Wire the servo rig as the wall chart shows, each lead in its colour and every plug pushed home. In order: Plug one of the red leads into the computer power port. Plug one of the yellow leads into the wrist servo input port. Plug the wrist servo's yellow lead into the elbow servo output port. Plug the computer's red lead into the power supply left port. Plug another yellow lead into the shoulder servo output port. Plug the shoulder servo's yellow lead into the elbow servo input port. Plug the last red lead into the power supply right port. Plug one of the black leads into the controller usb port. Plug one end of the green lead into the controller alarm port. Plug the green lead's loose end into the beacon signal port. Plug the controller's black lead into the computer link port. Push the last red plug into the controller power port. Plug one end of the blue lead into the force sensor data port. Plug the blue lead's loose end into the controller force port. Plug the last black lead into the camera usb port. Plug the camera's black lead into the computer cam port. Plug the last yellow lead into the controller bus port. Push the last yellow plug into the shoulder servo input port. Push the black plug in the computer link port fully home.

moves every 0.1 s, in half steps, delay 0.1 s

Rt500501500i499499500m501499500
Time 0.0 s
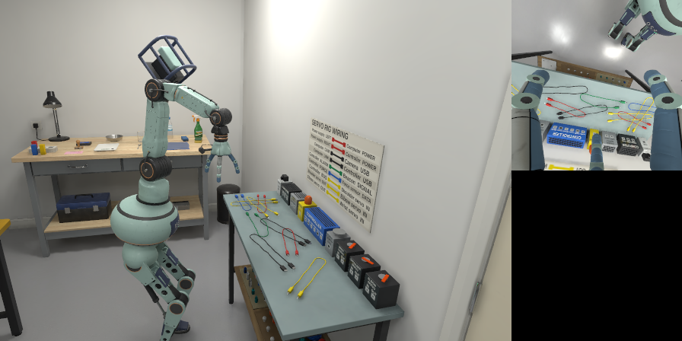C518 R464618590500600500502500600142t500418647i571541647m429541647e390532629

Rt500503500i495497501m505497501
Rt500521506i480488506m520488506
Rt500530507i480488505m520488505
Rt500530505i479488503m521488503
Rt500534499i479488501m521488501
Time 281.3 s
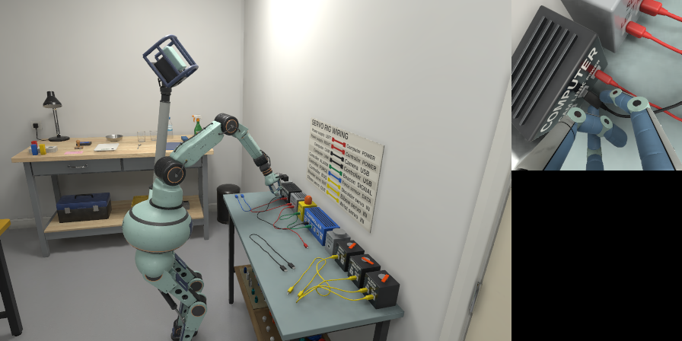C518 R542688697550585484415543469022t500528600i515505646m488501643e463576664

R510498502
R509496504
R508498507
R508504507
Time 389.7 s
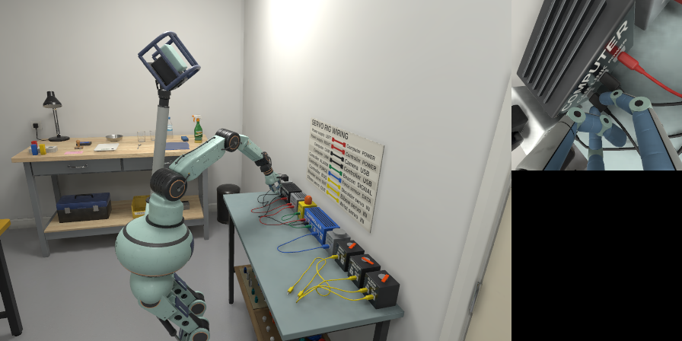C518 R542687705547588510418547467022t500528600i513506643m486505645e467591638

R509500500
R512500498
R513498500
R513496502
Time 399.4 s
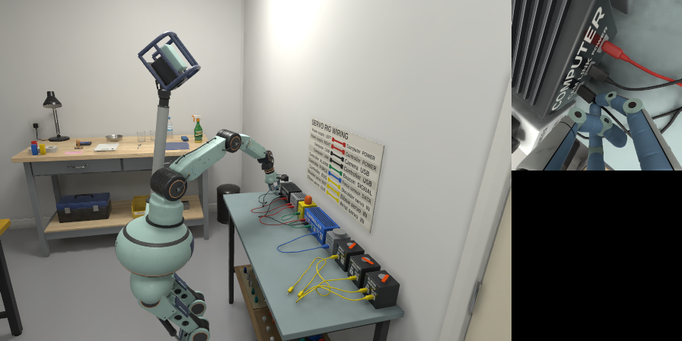C518 R538687704534594509409535476014t500528600i508502644m492502645e468591637

R514498502
R513498502
R513498504
R513500504
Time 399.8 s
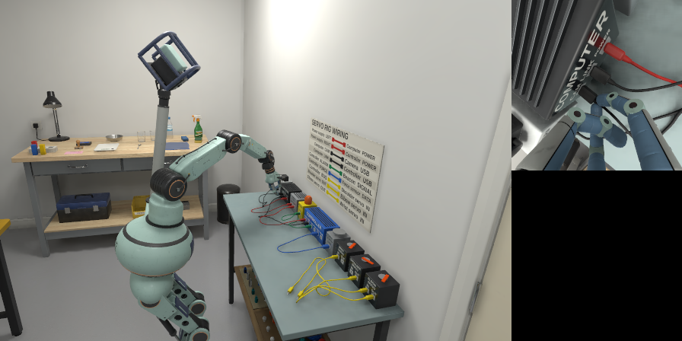C518 R539687705533594509409535476015t500528600i508504645m492504645e469592637

R513504502
hold
R513502500
R512500498
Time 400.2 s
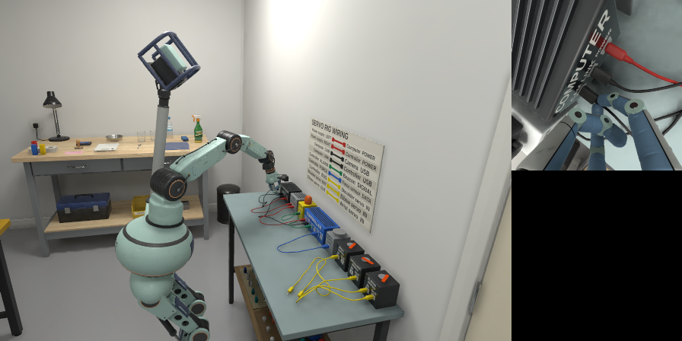C518 R539687705533594509409534476016t500528600i509505645m493506645e469593637

R513498500
R513496502
hold
R511502503
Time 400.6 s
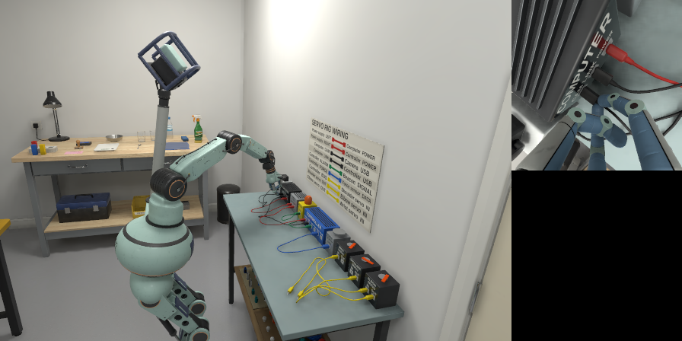C518 R539687705533594509409534476016t500528600i508506645m492506645e469593637

hold
Rt500500502
R512500501
hold
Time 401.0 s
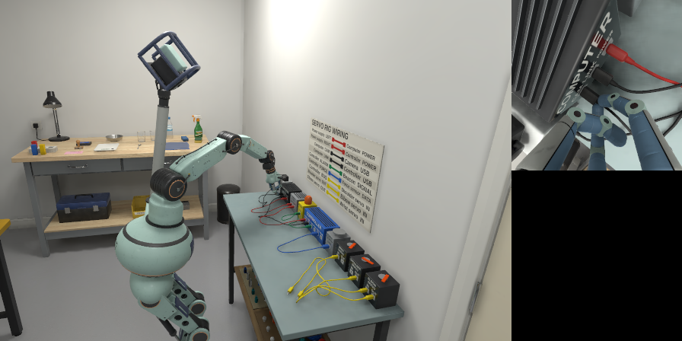C518 R539687705533594509409534476016t500528601i508506645m493506645e469594637

Rt500500499
Rt500500498
hold
R503502501500500500500
hold
R504500498501502497500
R501500497
